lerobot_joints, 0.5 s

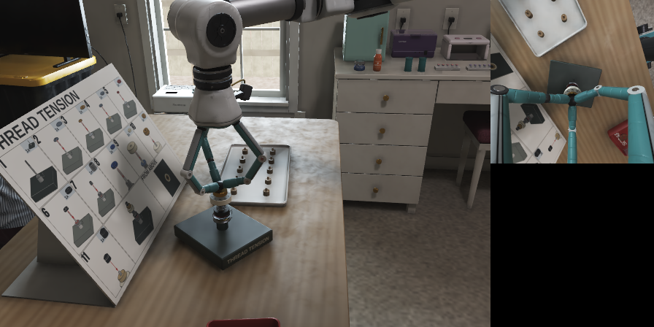R joints 73 25 -81 77 -106 87 99, 571 -42 88, 1 0 -100, -67 75 0, 10, tips 0 -11 166, 11 5 166, -10 6 166. Torso joints 470. Base. Camera 300 582 494, 30 -84 -45, -95 -32 -3
{"j1.pos": 72.7, "j2.pos": 25.0, "j3.pos": -81.0, "j4.pos": 76.7, "j5.pos": -106.2, "j6.pos": 87.5, "j7.pos": 99.0, "grip.pos": 6, "thumb_x.pos": 0.0, "thumb_y.pos": -11.5, "thumb_z.pos": 166.3, "index_x.pos": 10.6, "index_y.pos": 5.0, "index_z.pos": 166.3, "middle_x.pos": -9.9, "middle_y.pos": 6.0, "middle_z.pos": 166.1, "t1.pos": 469.7, "forward.pos": 0.0, "left.pos": 0.0, "turn_left.pos": 0.0}

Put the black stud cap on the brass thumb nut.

{"j1.pos": 73.4, "j2.pos": 25.3, "j3.pos": -80.7, "j4.pos": 77.3, "j5.pos": -105.7, "j6.pos": 88.4, "j7.pos": 99.2, "grip.pos": 9, "thumb_x.pos": 0.0, "thumb_y.pos": -14.7, "thumb_z.pos": 166.6, "index_x.pos": 13.1, "index_y.pos": 6.6, "index_z.pos": 166.7, "middle_x.pos": -12.5, "middle_y.pos": 7.4, "middle_z.pos": 166.4, "t1.pos": 469.7, "forward.pos": 0.1, "left.pos": 0.0, "turn_left.pos": 0.0}
